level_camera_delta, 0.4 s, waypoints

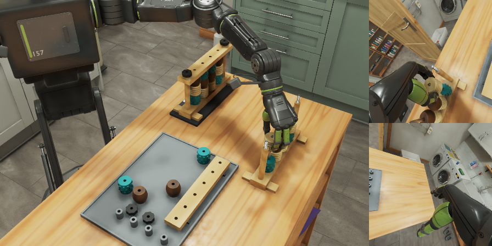R -440 597 610, 0 100 0, 34 0 -94, 96, tips 15 -12 123, 21 106 124, 4 106 125, -13 107 122, -28 104 102. L 234 796 826, 0 100 2, -38 -2 93, 34, tips 15 -20 124, 24 -70 126, 6 -69 125, -10 -43 56, -22 -42 51. Base. Camera 938, -1 66 75, 100 2 0

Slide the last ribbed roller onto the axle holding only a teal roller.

R500500500500500500500 L500544500500500500485t501486497i499509498m501506498r500500500l501501501 B500500500
